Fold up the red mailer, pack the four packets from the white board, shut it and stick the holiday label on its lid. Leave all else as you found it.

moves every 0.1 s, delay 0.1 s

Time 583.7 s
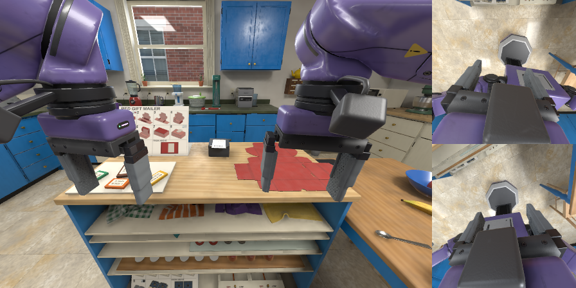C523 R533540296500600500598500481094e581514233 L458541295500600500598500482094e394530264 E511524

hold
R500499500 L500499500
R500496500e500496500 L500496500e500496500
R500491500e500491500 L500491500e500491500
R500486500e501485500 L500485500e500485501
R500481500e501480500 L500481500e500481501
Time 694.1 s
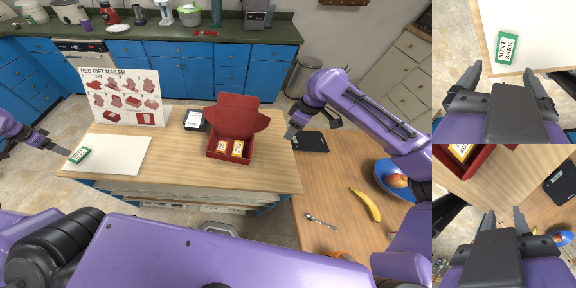C555 R573611338500600500570499572040e619572270 L323638336504599511593500464092e368578260 E510556

hold
L504517507
L507534514500500500493
L508545517
L505542515500500500493
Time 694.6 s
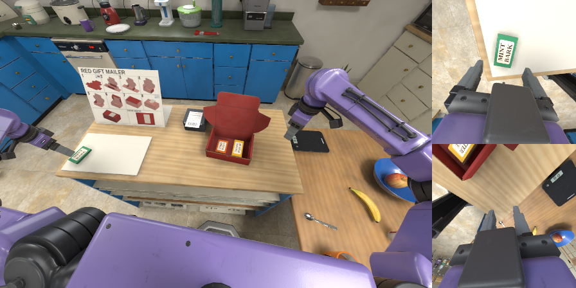C555 R573611338500600501570499572040e619572270 L325645339504599511593500463085e369575266 E510556

L502536509
L500529504501500501493
L500518501
L500508500501500501493
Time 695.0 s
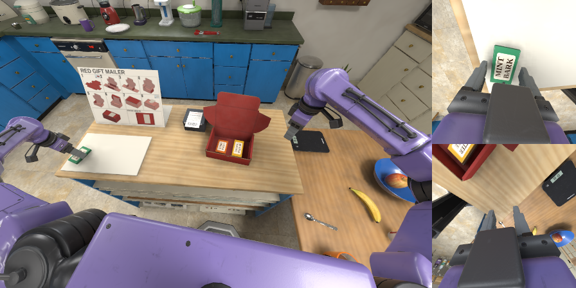C555 R573612338500600500570499572040e619572270 L326657341504599511593500464071e371572273 E510556

hold
L500500500500500500493
L500500500
L500500500500500500493
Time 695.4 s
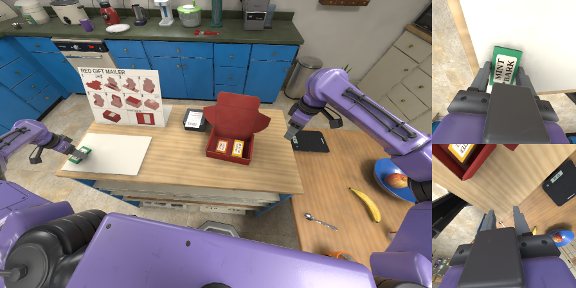C555 R573611338500600500570499572040e619572270 L326659342504599512593501464057e371572274 E510556

hold
L502498499
L512485500499500499500
L526471501499499499493
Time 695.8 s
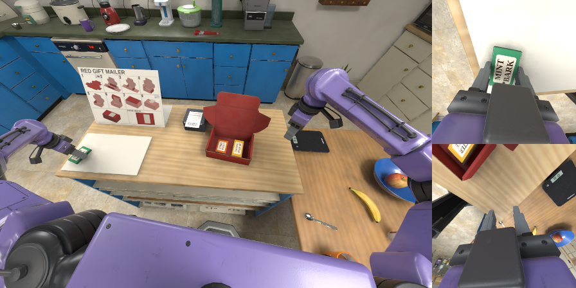C555 R573612338500600500570499572040e619572270 L326659342503599512593501464054e371572273 E510556

L543466504500499499504
L555472504501498500500
L566481505
L572488506500498500500
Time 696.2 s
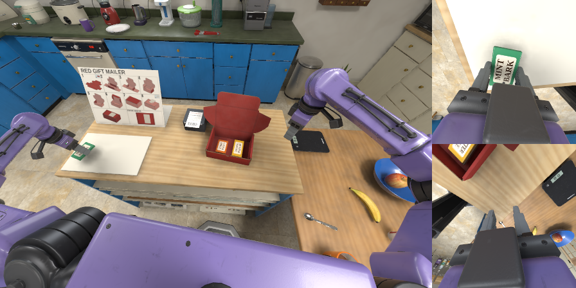C555 R573611338500600500570500572040e619572270 L339649343504599512594500465054e368579260 E510556

L577492506499498500500
L578493506
L579493505499498499500
L578493505500498499500
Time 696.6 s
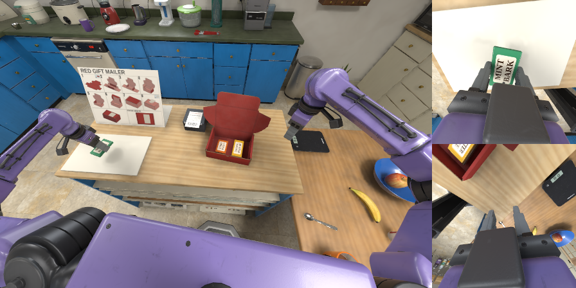C555 R573612338500600500570500572040e619572270 L364646345503599512594501467054e368582255 E510556

L578493505500498499500
L578494505500498499500
L579494505
L579494505500498499500
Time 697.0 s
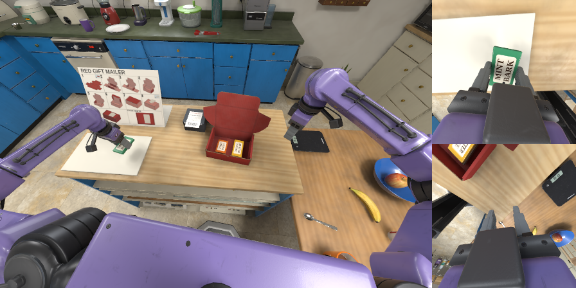C555 R573611338500600500570499572040e619572270 L392643347503599512595501470054e368577260 E510556

L579493505
L578494505500498499500
L578494505
L579494505500498499500e531469553
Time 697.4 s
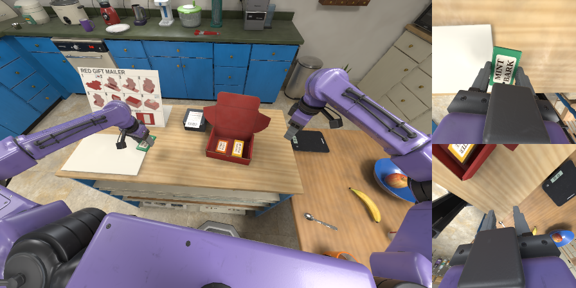C555 R573611338500600500570499572040e619572270 L419641349502599512596501472054e372567275 E510556

L579493505500498499500
L579493504500498499500
L579494505500498499500e550476549
L579495505e556480546
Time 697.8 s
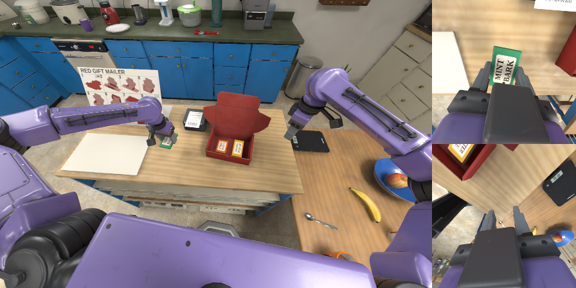C555 R573611338500600500570499572040e619572270 L446638351502599512597501474054e384556293 E510556

L579496505500499499500e560486542
L579498505500499499500e563490537
L579501504e565495532
L579503504e568501528
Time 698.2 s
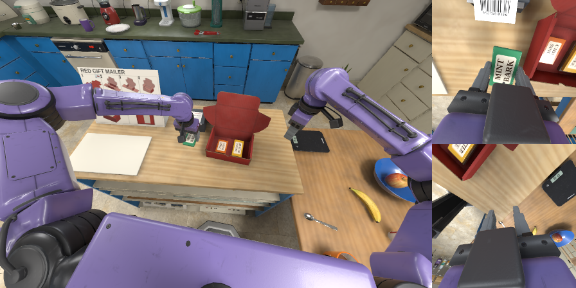C555 R573611338500600500570499572040e619572270 L473637353502599512597501476054e405550309 E510556

L579504504e569503522
L575505504e566509517
L553503502
L528502500
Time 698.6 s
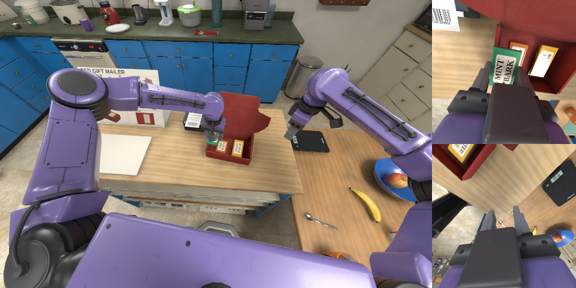C555 R573611338500600500570499572040e619572270 L500638355502599511597501477054e429550317 E510556

hold
hold
hold
L500516500500500500490
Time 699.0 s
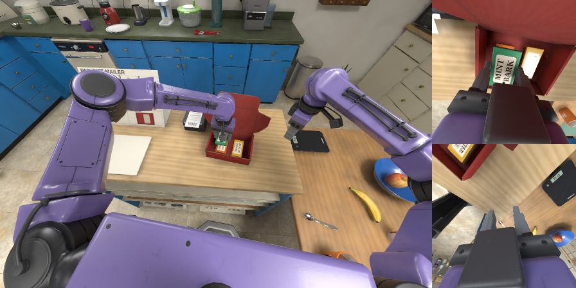C555 R573611338500600500570499572040e619572270 L507639355503599512597500476054e435552318 E510556

L501532500
L500543499e508524506
L499541500
L499533499
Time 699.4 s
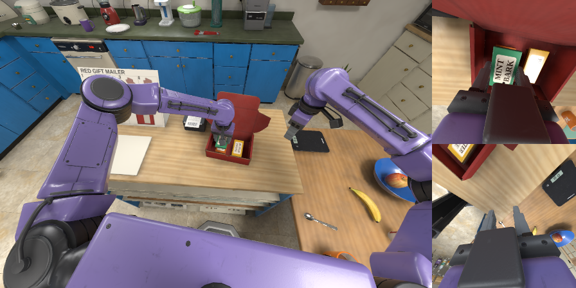C555 R573611338500600500570500572040e619572270 L507649355502599512597501476054e436558320 E510556

L499524500500500500514
L500513499500500500512
hold
hold
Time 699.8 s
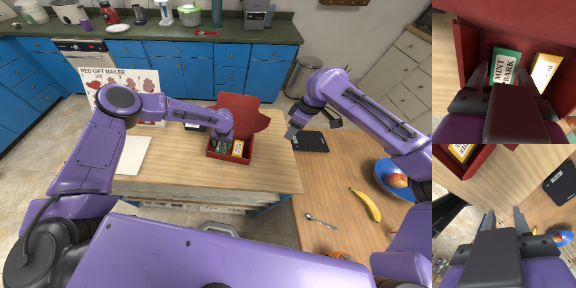C555 R573611338500600500570499572040e619572270 L507657355502599511597501476068e438562320 E510556

L500496500
L499476500
R498500503500498500500 L499454500500502500500e488475495
R489498518498490501500 L495439500500507500500e481473494
